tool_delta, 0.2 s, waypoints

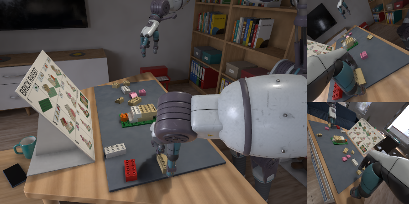R -19 290 1143, 0 100 0, -63 0 -77, 48, tips 21 11 153, 21 105 154, 9 54 93. L 37 437 466, 0 100 1, 27 1 -96, 49, tips 21 -11 154, 21 -106 155, 9 -54 93. Camera 471, 0 47 88, 100 -1 0

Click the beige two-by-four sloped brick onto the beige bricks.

R500500500t500500500m500500499 L500500502500500500501t500500500i500500500m500499500
